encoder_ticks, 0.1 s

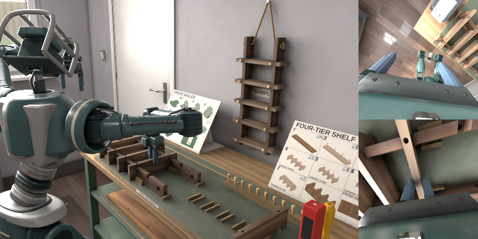R joints 92 58 -100 120 -94 82 87, 389 -226 77, 1 0 -100, -40 -91 0, 21. L joints 148 46 -124 98 -52 97 -138, 408 254 356, 0 0 -100, 0 -100 0, 110. Torso joints 351. Base. Camera -692 -939 643, 84 46 -28, 48 -88 0
3095,2703,907,3415,978,2981,3034,21,3736,2574,635,3162,1459,3157,481,110,351,0,0,2048

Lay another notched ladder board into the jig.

3135,2709,903,3422,1011,2998,3030,34,3737,2574,635,3162,1459,3158,481,110,350,0,0,2048
